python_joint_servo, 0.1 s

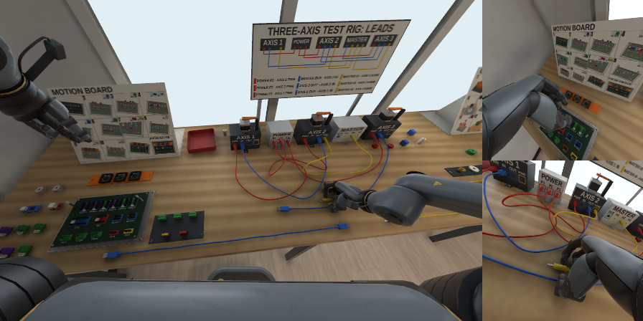R joints 86 113 -127 125 -125 14 -119, 380 -316 0, -4 26 -97, 99 -8 -6, 11, tips 17 27 107, 26 65 109, 6 44 75, -13 41 67. L joints 117 121 -101 117 -95 93 -98, 420 402 284, -1 -25 -97, -41 -88 23, 20, tips 16 -28 124, 25 -65 124, 6 -65 124, -13 -41 66. Torso joints 649. Base. Camera 124 1 558, 62 0 -78, 1 -100 0
right.servo_j([1.507, 1.970, -2.222, 2.190, -2.187, 0.247, -2.078])
right.gripper.move(0.011)
right.move_thumb(0.017, 0.027, 0.107)
right.move_index(0.026, 0.065, 0.109)
right.move_middle(0.006, 0.044, 0.075)
right.move_ring(-0.013, 0.041, 0.067)
left.servo_j([2.036, 2.117, -1.766, 2.048, -1.653, 1.628, -1.705])
left.gripper.move(0.020)
left.move_thumb(0.016, -0.028, 0.124)
left.move_index(0.025, -0.065, 0.124)
left.move_middle(0.006, -0.065, 0.124)
left.move_ring(-0.013, -0.041, 0.066)
torso.move(0.649)
base.move(0.000, 0.000, 0.000)

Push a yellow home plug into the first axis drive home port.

right.servo_j([1.529, 1.943, -2.220, 2.206, -2.329, 0.301, -1.868])
right.gripper.move(0.005)
right.move_thumb(0.018, 0.031, 0.107)
right.move_index(0.026, 0.061, 0.109)
left.servo_j([2.035, 2.108, -1.768, 2.040, -1.652, 1.626, -1.705])
